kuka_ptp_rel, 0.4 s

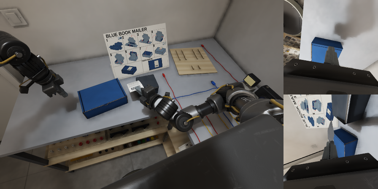R joints 42 42 -100 125 65 -48 -65, 526 -169 146, 92 27 -30, -29 -8 -95, 0. L joints 94 23 -104 77 -70 8 60, 619 182 161, 6 -14 -99, 100 8 5, 0. Torso joints 782. Base. Camera 120 -27 670, 56 -23 -80, -37 -93 0

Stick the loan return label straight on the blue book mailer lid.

R: PTP_REL {A1 3.95, A2 -13.87, A3 0.73, A4 -10.11, A5 -6.47, A6 -3.86, A7 3.78}
R: GRIP(0.0)
L: PTP_REL {A1 -0.08, A2 -0.06, A3 -0.07, A4 -0.32, A5 0.08, A6 0.13, A7 -0.23}
